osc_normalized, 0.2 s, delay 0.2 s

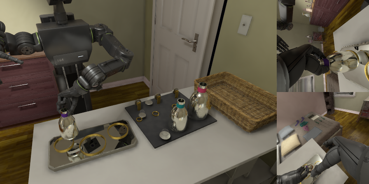R 445 -270 374, 55 57 -61, 44 -82 -37, 81, tips 13 -10 103, 18 89 104, 3 90 105, -11 90 102, -24 88 86. L 546 -128 192, 36 -47 -81, 79 61 0, 23, tips 13 -22 104, 19 -57 105, 5 -58 105, -8 -36 47, -18 -35 43. Base. Camera 1203 -150 673, -73 41 -55, 49 87 0

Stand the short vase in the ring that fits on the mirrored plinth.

[0.000, 0.000, 0.000, 0.000, 0.000, 0.000, -1.00, 0.000, 0.000, 0.000, 0.000, 0.000, 0.000, 0.000, 0.000, 0.000, 0.000, 0.000, 0.000, 0.000, 0.000, 0.000, 0.000, -0.042, -0.070, -0.002, 0.003, -0.023, 0.79, 0.000, 0.000, 0.000, 0.000, 0.000, 0.000, 0.000, 0.000, 0.000, 0.000, 0.000, 0.000, 0.000, 0.000, 0.000, 0.000, 0.000, 0.000]
